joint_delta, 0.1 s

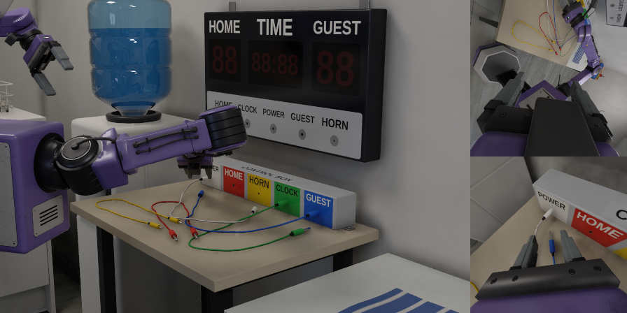R joints 127 66 46 111 52 41 39, 622 -288 873, 75 15 -64, 21 -98 1, 46. L joints 156 21 35 78 46 -103 42, 464 60 1150, -22 -67 -71, -19 -69 70, 94. Torso joints 601. Camera -1030 -910 1305, 93 29 -21, 30 -95 0

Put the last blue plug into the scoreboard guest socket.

R496500500499496498508500
